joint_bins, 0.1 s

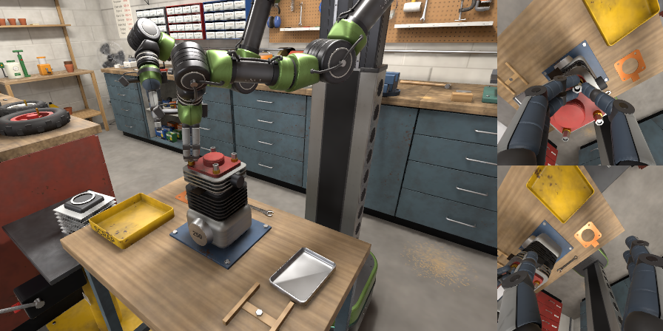R joints 22 15 107 41 -106 121, 534 -335 310, 0 0 -100, -59 -81 0, 126, tips 0 -75 146, 12 74 147, -12 74 147. L joints -29 38 61 40 -99 84, 583 -145 255, 9 -6 -99, -64 -77 -1, 1, tips 0 9 145, 12 -9 145, -12 -9 145. Torso joints 754. Base. Camera 1027 395 549, -70 -56 -44, -61 79 -4

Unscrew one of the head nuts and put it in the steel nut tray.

128 128 128 128 128 128 255 128 128 128 128 128 128 128 128 128 125 122 138 114 148 168 0 128 128 128 128 128 128 128 128 128 128 128 128 128
